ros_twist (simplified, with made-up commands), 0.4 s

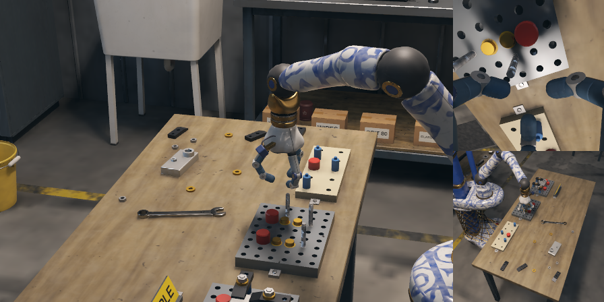R 479 -231 103, -1 1 -100, 40 -92 -1, 41, tips 0 -29 132, 25 14 133, -25 14 132. Base. Camera 597 1322 944, 1 -90 -44, -100 0 -2

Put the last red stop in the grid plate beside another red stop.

twist: {linear: {x: -0.111, y: -0.257, z: 0.002}, angular: {x: -0.02, y: -0.01, z: -0.15}}
gripper: {position: 0.041}
thumb: {thumb_x: 0.000, thumb_y: 0.000, thumb_z: 0.000}
index: {index_x: 0.000, index_y: 0.000, index_z: 0.000}
middle: {middle_x: 0.000, middle_y: 0.000, middle_z: 0.000}
cmd_vel: {linear: {x: 0.000, y: 0.000}, angular: {z: 0.000}}
